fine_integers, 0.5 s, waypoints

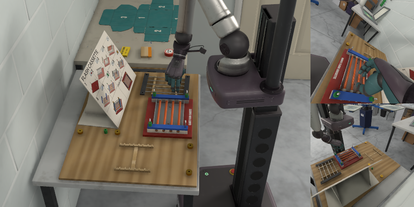R 259 -155 143, 2 2 -100, 43 90 2, 24, tips 15 27 124, 24 67 125, 7 66 126, -10 40 66, -22 39 60. Base. Camera 482 1424 1345, -6 -77 -63, -100 9 -1
25902,-15548,14350,6821,30495,301,2443,1474,2699,12402,2416,6655,12529,660,6631,12562,-1020,4007,6634,-2155,3881,5999,0,0,0

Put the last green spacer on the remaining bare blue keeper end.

35584,-8707,15362,-2886,31228,358,2433,1439,2700,12407,2418,6642,12527,613,6679,12564,-1026,4007,6583,-2130,3872,6007,3,5,0
